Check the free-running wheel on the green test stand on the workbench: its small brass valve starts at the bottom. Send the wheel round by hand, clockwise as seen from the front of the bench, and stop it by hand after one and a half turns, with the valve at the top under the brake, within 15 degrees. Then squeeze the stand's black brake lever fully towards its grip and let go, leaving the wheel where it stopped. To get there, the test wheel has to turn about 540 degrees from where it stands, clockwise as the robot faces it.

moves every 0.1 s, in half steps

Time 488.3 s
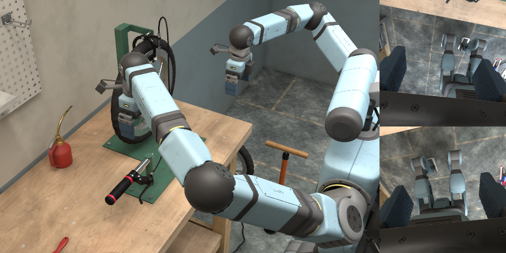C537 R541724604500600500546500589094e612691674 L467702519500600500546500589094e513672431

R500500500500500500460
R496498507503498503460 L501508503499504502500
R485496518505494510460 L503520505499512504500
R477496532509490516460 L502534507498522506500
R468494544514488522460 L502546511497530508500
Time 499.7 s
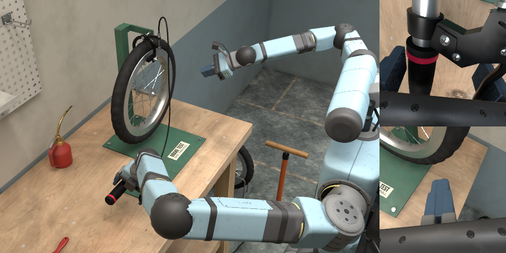C537 R513752672412547508492468595000e650722693 L453786541463591519581542458094e494706442

R498500499500500500540 L495498503500502500460
R500502500500500500540 L495498503500500500460
R502502501500500500540 L497498501
R502500501500500500540 L500496500498500499460
R501498498500500500540 L500494500499500497460
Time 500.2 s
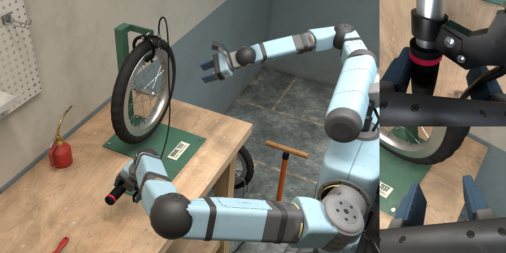C537 R513753672412547508492468595064e650722693 L452786542462590520580543458076e493706443

R500498500500500500530 L500494500499500497460
R500500500
hold
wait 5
R502500501
hold
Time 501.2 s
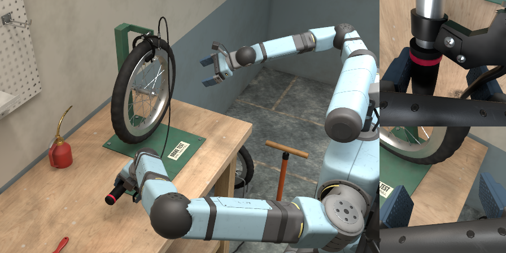C537 R513753672412547508492468595094e650722693 L452786542462590520580543457076e493706443

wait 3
L505498497501498498518
L510502495
R503498499 L513502494
hold
hold
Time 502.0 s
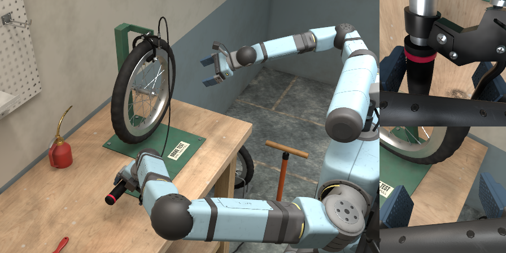C537 R513752672412547508492468594094e650722693 L454785541462590520580543458094e494706442

hold
hold
hold
L510482495
L518462491
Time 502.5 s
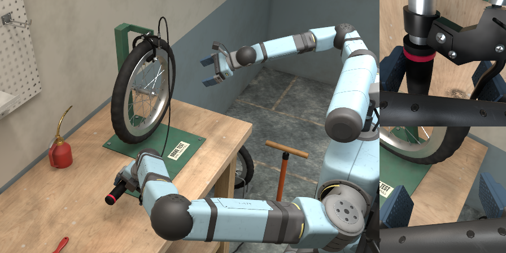C537 R513753672412547508492468595094e650722693 L454784540462591519580542458094e494706441

L526446486e515468475
L534438482
L536428480
L536424480
L535422482e523466468
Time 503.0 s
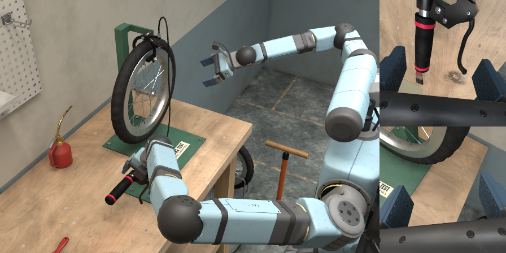C537 R513753672412547508492468595094e650722693 L463766536462590520580543458094e499697432

L533426484e522466472
L525442487e518476479
L516462491
L508482496
hold
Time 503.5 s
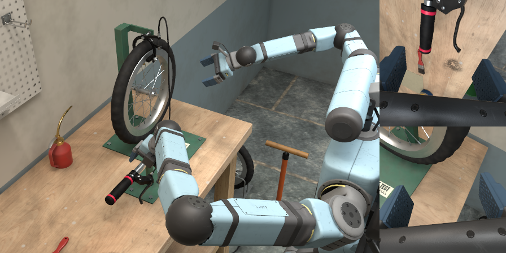C537 R513752672412547508492468595094e650722693 L469753533462590520580543458094e503692427

hold
hold
hold
hold
hold
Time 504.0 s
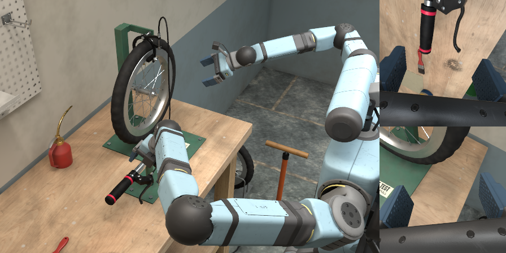C537 R513752672412547508492468595094e650721693 L469753533462591520580542458094e503692427

hold
hold
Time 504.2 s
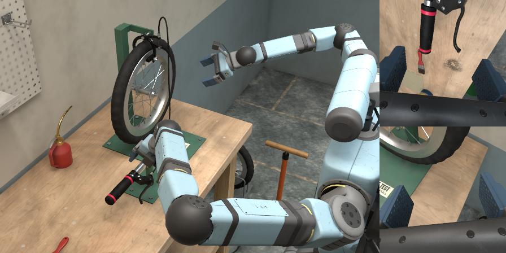C537 R513752672412547508492468595094e650721693 L469753533462591520580542458094e503692427

hold
hold
hold
hold
hold
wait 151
done
